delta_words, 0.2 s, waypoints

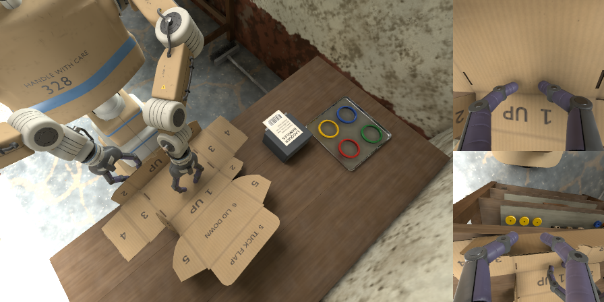R -330 704 204, 25 97 -3, 68 -15 71, 32, tips 0 -23 146, 0 26 148. L -145 742 172, 0 95 -30, 73 20 65, 29, tips 0 22 146, 0 -23 146. Base. Camera 1585, -3 93 36, 100 3 0

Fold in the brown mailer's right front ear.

R left 29 down 3 near 9 tipaway 13 ccw 2 tipright 9 close 2t500500500i500498499 L left 3 down 9 away 1 tipleft 1 open 14t500514503i500501500 B500500500
